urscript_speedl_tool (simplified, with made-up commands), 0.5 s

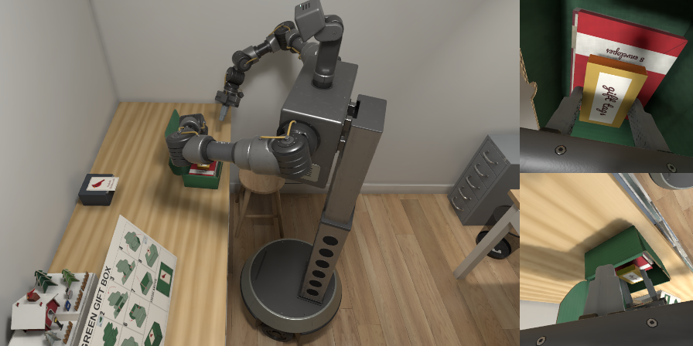R -131 1026 1381, -28 82 -50, 87 0 -48, 0. L -194 1106 1170, 2 95 31, -100 0 7, 54. Base. Camera 1976, 4 71 70, 100 -5 0

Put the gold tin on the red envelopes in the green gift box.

right: speedl(in_tool([0.000, 0.000, 0.000, 0.00, 0.00, 0.00]), a=5)
right: rq_move(255)
left: speedl(in_tool([0.011, 0.000, 0.035, 0.00, 0.00, 0.00]), a=5)
left: rq_move(97)
set_base([0.000, 0.000, 0.000])
